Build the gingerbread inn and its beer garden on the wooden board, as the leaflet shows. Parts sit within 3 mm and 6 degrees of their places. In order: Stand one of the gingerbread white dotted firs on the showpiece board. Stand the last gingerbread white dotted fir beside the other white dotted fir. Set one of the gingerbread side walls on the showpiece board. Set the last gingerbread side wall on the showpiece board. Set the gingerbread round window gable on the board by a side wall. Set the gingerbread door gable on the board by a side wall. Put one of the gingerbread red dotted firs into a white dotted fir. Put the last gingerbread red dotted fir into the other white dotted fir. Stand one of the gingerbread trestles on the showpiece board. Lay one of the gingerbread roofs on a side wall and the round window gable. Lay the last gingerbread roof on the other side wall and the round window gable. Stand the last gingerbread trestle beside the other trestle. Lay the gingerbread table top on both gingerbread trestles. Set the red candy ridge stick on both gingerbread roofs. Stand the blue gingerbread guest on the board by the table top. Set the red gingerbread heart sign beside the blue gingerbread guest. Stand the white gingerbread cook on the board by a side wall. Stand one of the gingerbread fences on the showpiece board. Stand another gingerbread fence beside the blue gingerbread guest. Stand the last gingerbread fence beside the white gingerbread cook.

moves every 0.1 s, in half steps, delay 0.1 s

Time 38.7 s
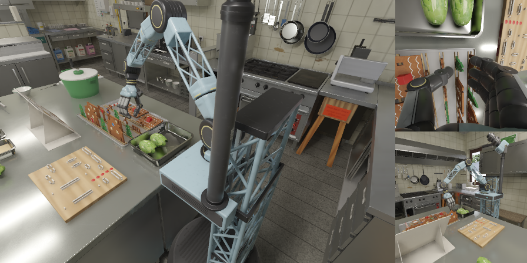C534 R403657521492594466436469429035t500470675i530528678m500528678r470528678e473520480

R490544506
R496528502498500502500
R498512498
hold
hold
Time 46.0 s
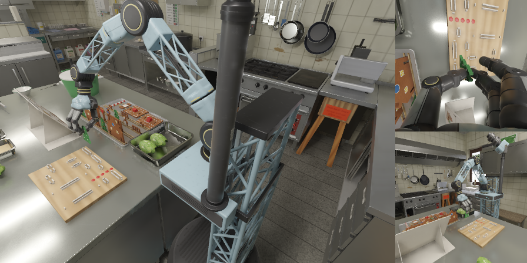C534 R360649466496594467437472428001t500501670i530548679m500526678r470548679e453519454

R441530414504498500500
R439532416502498498500
R441532414502500498500
R441532414502500500500e452534452
R443532418504500500500
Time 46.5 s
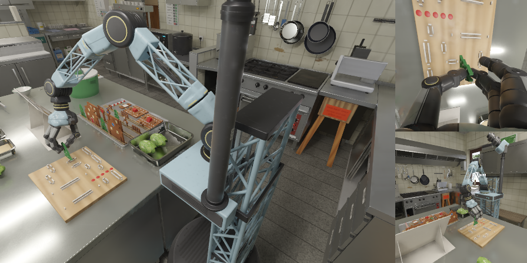C534 R344658443499595470437476426001t500501670i530548679m500526678r470548679e439527444

R445532422
R453534436502498500500
R466534451
R481530473
R494524490
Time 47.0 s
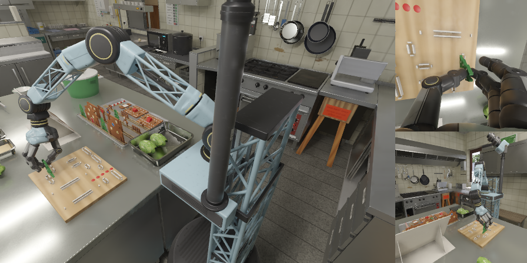C534 R331667424500596472437478425001t500501670i530548679m500526678r470548679e428538433

R500512498
R500502500
hold
hold
hold
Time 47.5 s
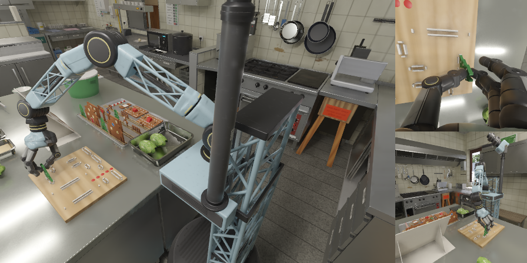C534 R330671422500596472437478425001t500501670i530548679m500526678r470548679e426540433

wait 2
R500502502502502502500
R498504502502504502500
R500508500500504502500
R500516502500504502500
R500516502
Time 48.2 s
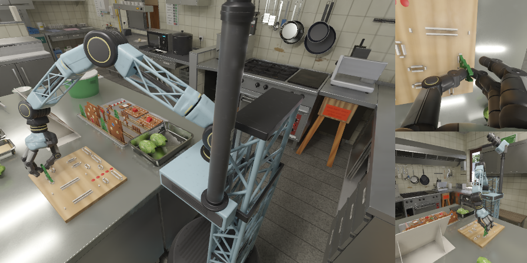C534 R330672422498596472436477427001t500501670i530548679m500526678r470548679e426539433

R500512500
R500506500
hold
hold
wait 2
Rt500491505i500510500m500508501r500510500
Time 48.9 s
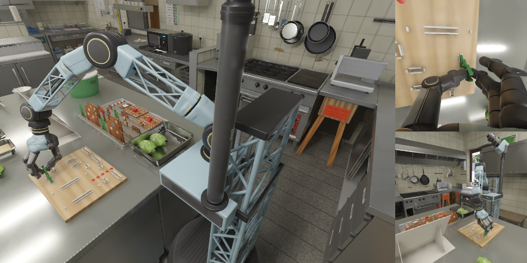C534 R330674423497596473435477427001t500501670i530548679m500526678r470548679e426541433

Rt500486507m500510502
Rt500484507i500510500r500510500
Rt500494502i500510499m500510501r500510499
Rt500502498i500510499m500510501r500510499
Rt500505497i500508499m500510501r500508499
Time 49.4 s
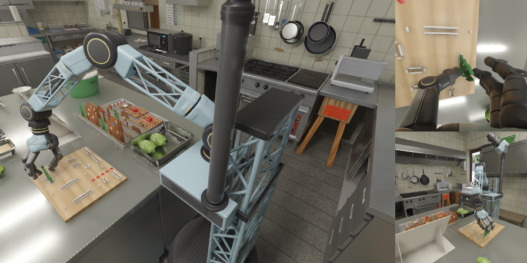C534 R330674423497596473435477427026t500488676i530561678m500537680r470561678e426541433

Rt500505498i500506500m500510501r500505500
Ri500503500m500510500r500503500
Rt500502499m500509500
Rm500508499
Rm500508499
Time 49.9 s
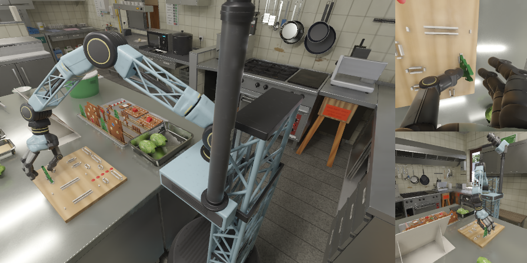C534 R330674422497596473435477427035t500493673i530568678m500552681r470568678e426541433

Rm500507499
R500498500m500508499
R500486500m500507499
R500468502m500507498
R502442504m500507498
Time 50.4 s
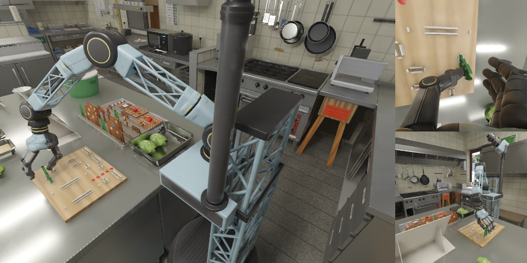C534 R330672422497596473435477427046t500494673i530568678m500563680r470568678e426540433

R505428514500504500500
R510436544502514498500
R515454577504524496500m500501500e524472509
R520476595504530496500e519480515
R522492599504532496500e515488521
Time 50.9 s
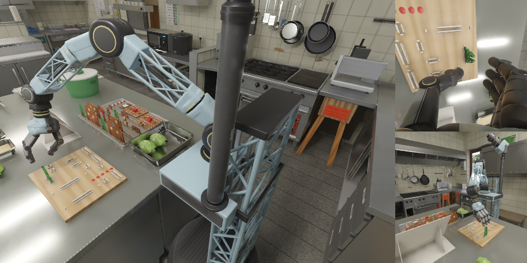C534 R332657435495597475426480436051t500494673i530568678m500569678r470568678e433531434

R522500601504534496500e511494524
R524502603504534496500
R524504601504532496500
R524504599504532496500
R524506601504532496500
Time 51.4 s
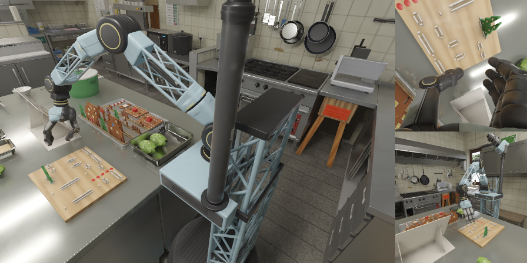C534 R338658463492598480409484461051t500494673i530568678m500569678r470568678e436529441

R526504601506530496500
R528504601506530496500
R526504599506532496500
R528504599504532496500e499512520
R528504599504530498500
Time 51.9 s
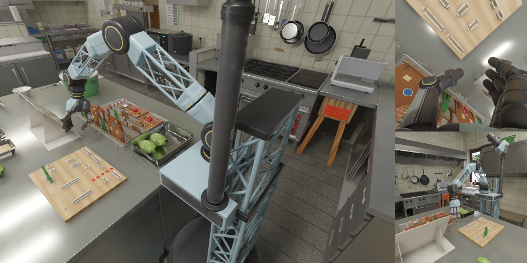C534 R345659490491599487401489490051t500494673i530568678m500569678r470568678e438531448

R528504599506530498500
R530504601506532496500
R530504599506532496500
R530504599506532496500
R530504599504530498500
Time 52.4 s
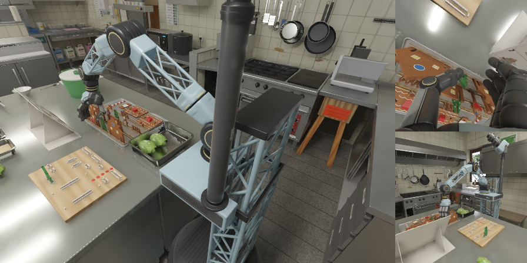C534 R352660518491599494402493519051t500494673i530568678m500569678r470568678e437536456

R532504599504530498500
R534504599506532496500e493530528
R532502597506532496500e493534528
R532504593504530496500e497536534
R532506591504528498500e499536536
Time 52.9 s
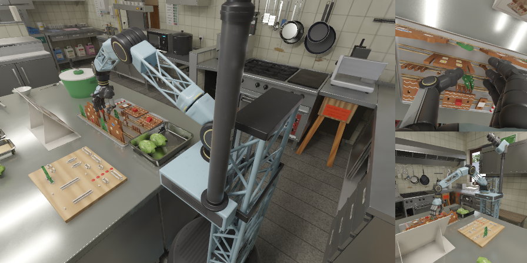C534 R361661545494600500412495547051t500494673i530568678m500569678r470568678e436544465

R527510575504524498500
R520514557504518498500
R513516535504512498500
R509516520
R502508508
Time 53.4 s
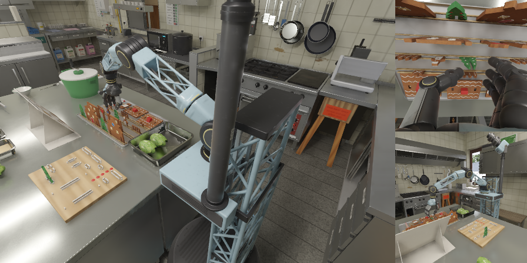C534 R367665561497600503422495562051t500494673i530568678m500569678r470568678e436553473

hold
hold
hold
hold
R500514498500502500500
R500528496
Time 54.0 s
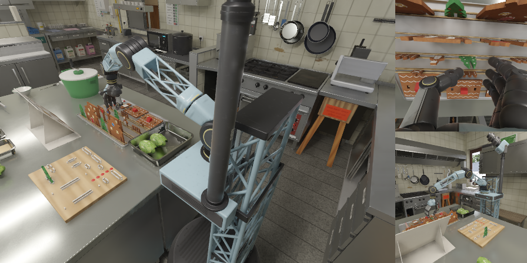C534 R367665562496600504422495562051t500494673i530568678m500569678r470568678e436554474

R500546496
R500556498
R500556502
R496544504
R490526506
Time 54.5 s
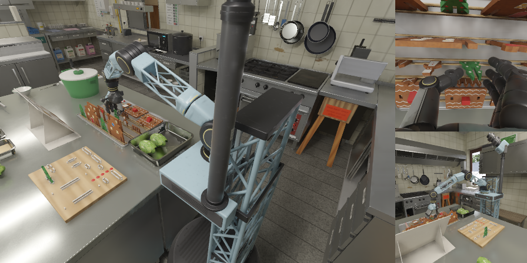C534 R367679561497600504422495562051t500494673i530568678m500569678r470568678e434559476

R488508508
R492502504
R498498502
R500498500
hold
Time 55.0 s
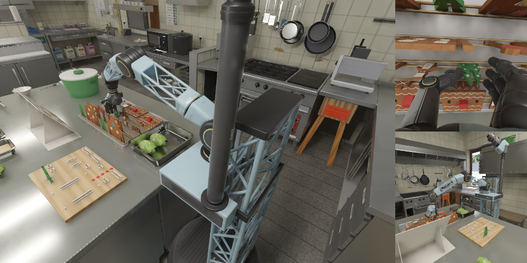C534 R365681563497600504422495562051t500494673i530568678m500569678r470568678e433564477

Rm500492501
Rm500490501
Rm500490501
Rm500490500
Rm500490500
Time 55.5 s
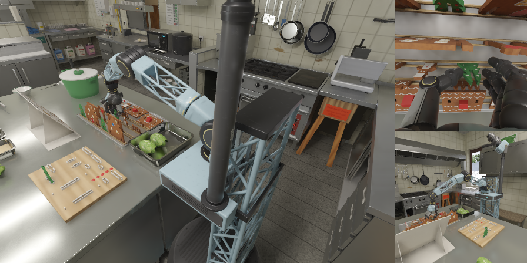C534 R365681563496600504422495562042t500494673i530568678m500559679r470568678e433564477

Rm500490500
Rm500491500
Rm500493499
Rm500492499
Rt500499500m500491499
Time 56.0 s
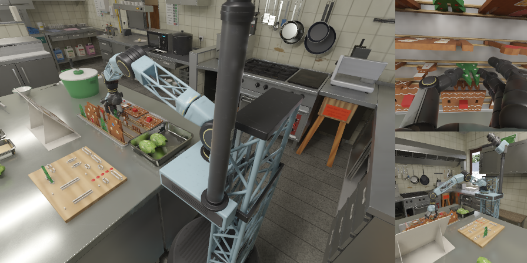C534 R365681563496600504422495562032t500493673i530568678m500548679r470568678e433564477

Rm500490499
Rt500499501m500490499
Rt500501501
R500498500t500503500
R500492500
R500480500
